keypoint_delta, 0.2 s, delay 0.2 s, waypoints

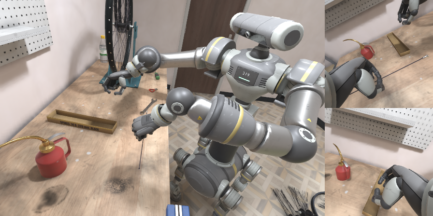R -154 346 591, -15 88 -45, -98 -10 15, 5, tips 14 26 90, 15 52 92, 6 37 62, -8 34 56, -18 33 50. L -11 389 430, 6 96 28, 99 -9 8, 0, tips 15 -33 91, 16 -43 92, 6 -37 57, -8 -34 51, -18 -34 47. Camera 1413, 7 54 84, 99 -13 0

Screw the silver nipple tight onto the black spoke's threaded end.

R487500487477513541487511543t500500500i500499500m500499499r500500499l500500500 L501506542468511453468505459t500498499i501503498m500500500r500500500l500500500
